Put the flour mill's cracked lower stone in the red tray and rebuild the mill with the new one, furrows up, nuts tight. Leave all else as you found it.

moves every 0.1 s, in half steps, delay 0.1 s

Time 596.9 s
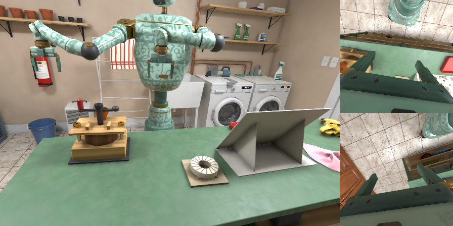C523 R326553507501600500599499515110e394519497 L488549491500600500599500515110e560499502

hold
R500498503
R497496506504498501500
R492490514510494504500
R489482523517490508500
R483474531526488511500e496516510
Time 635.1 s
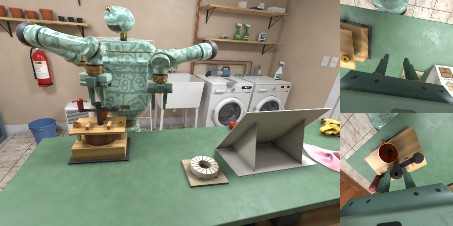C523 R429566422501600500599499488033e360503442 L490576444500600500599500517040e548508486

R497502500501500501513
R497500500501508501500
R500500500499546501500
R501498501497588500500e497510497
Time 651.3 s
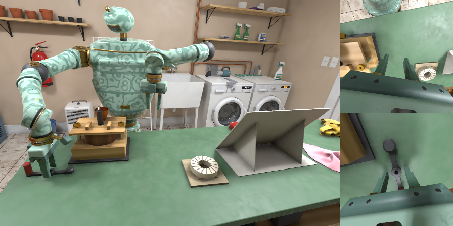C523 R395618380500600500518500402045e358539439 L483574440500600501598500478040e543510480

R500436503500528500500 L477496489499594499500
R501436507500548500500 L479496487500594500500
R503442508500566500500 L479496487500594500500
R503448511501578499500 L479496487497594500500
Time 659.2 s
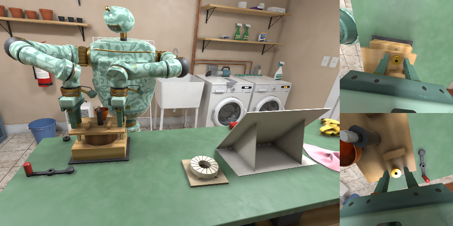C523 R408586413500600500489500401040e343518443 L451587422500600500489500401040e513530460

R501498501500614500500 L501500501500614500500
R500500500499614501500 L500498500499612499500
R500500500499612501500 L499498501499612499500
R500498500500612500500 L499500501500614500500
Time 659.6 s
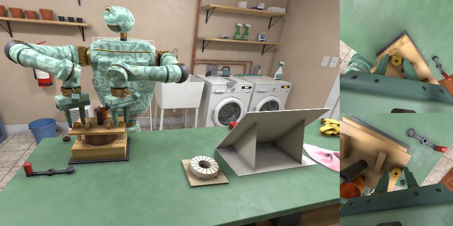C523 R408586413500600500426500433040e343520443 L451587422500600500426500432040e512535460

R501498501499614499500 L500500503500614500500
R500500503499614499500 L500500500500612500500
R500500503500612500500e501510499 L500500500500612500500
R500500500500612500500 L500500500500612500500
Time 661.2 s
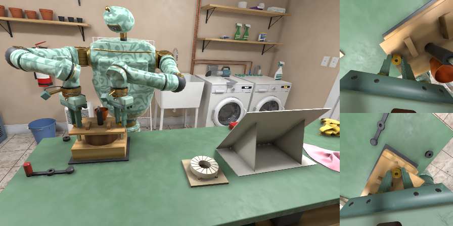C523 R408586413500600500412500548027e342526443 L451587422500600500412500548027e510547462

R499502501500384500500 L501500501501382501500
R499502501500384500500 L501500501500382500500e506472497
R499502501500386500500 L501500501501384501500
R499502501501384501500 L501500501501384501500
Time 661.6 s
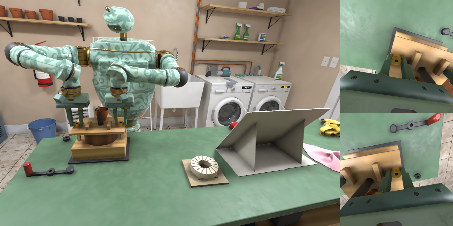C523 R408586413500600500410500457027e343521443 L451587422500600500409500457027e512538461

R499502501501384501500 L501500501500384500500
R499502501500386500500 L501500501500384500500
R497502503500386500500 L501500501500384500500
R496502501501386501500 L501500501501384501500
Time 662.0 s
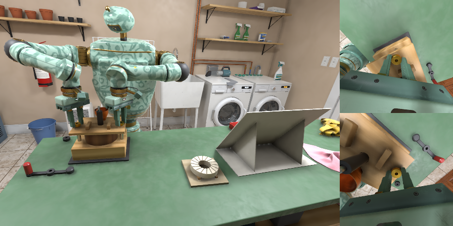C523 R409586413501600500471500404027e344518443 L451587422500600500470500404027e512531460

R497502500501386501500 L501500501501384501500
R497502500501384501500 L501500501500384500500
R497502500501384501500 L501500501500384500500
R497502500501386501500 L501500501501386501500
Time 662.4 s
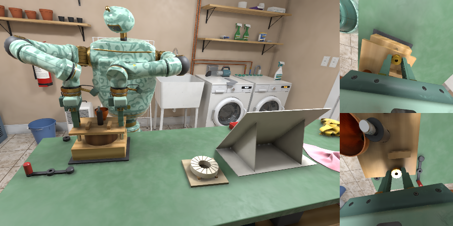C523 R409586413501600500551499414027e344515443 L451587422500600499550500414027e512524460

R497502500501386501500 L501500501501384501500
R497502500501386501500 L501500501501384501500
R497502500501384501500 L501500501501384501500
R497502500501392501500 L501498501501394501500
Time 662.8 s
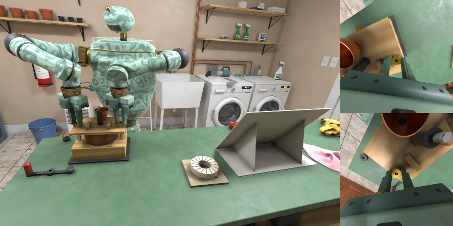C523 R409586413501600500595499469027e345513443 L451587422500600499595500469027e511518461

R497502500499430501500 L501498501501430501500
hold
hold
hold
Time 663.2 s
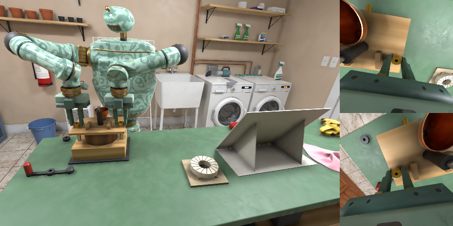C523 R408586413501600500600499510027e345512444 L451587422500600500600500509027e510514461

R497500500501500501513 L500498503500498500513
R497500500501506501500 L500496503500506500500
R500498500499546501500 L500496503501546501500
R501498501499588501500 L500496503500588500500
R500498503500610500500 L500496503500608500500
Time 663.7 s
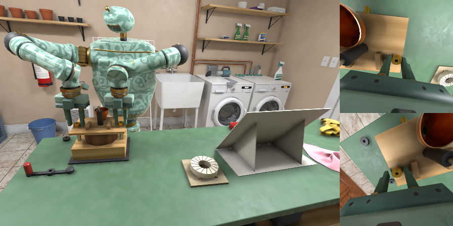C523 R408586413500600500599500487040e345513443 L451587422500600500599500488027e511517461

R499498501499614499500 L501498501500614500500
R500500500497612500500 L500500500500614500500
R501500501500612500500 L500500500500614500500
R501498501500614500500 L501500501499612499500
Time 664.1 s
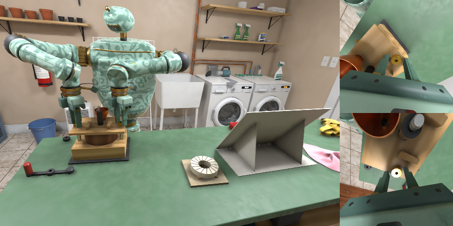C523 R408586413500600500566500425040e344515443 L451586422499600500566500425040e512523460

R500498503500614500500 L501500501499612499500
R500500500500612500500 L499500501499612499500
R500500500500614500500 L499500501500614500500
R501500501499612501500 L499500501500612500500
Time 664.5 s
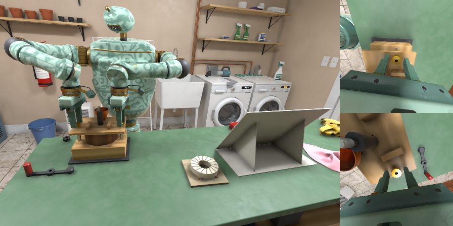C523 R408586413500600501479501402040e344518443 L451586422499600500479500402040e513532460

R500498503499612501500 L501500501499612499500
R501498501497612500500e497508500 L501500501499612499500
R499500501499614499500 L499500501499614499500
R500500500499614499500 L499500501500614500500
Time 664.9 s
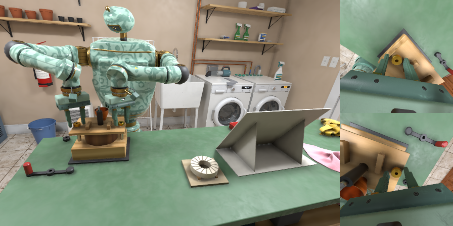C523 R408586413500600500419500441040e343520443 L451586422500600500419500441040e512537461

R500500500500614500500 L499500501500612500500
R501498501500612500500 L501500501500612500500
R501500501500612500500 L501500501499612499500
R500500503500612500500 L500500500499614499500
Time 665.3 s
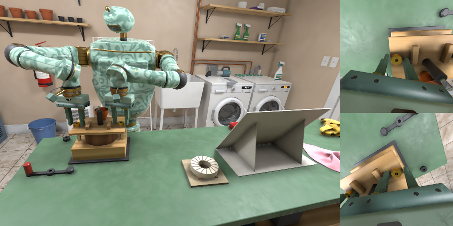C523 R408586413501600500402501520040e343524443 L451586422500600500402499519040e511543461

R500500503500612500500 L499500501500612500500e486536506
R500498500499612501500 L499500501500612500500
R500500500500606500460 L501500501500606500460
R501500501500568500500 L501500501500568500500
